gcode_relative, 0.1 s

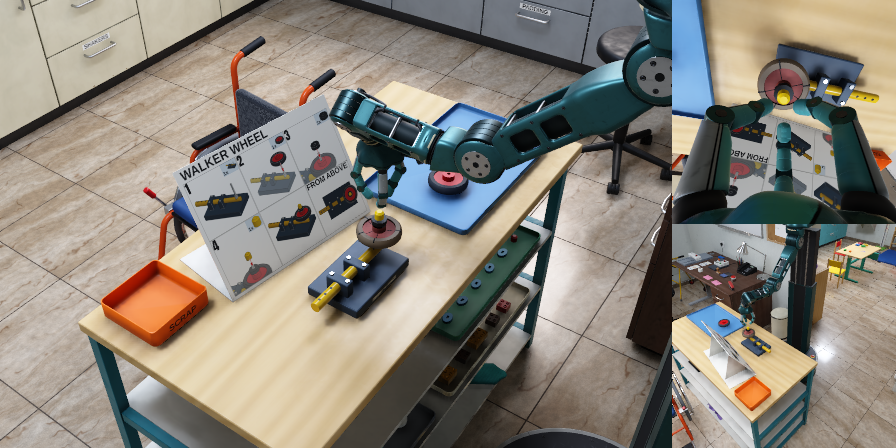R 550 -125 187, 0 0 -100, 54 84 0, 28, tips 0 -24 152, 19 11 152, -19 11 152. Base. Camera 136 1105 1201, 29 -71 -64, -93 -37 -2

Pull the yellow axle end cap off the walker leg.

G91 G1 X0.0 Y0.0 Z0.0 A0.0 B0.0 C0.0 S31.5
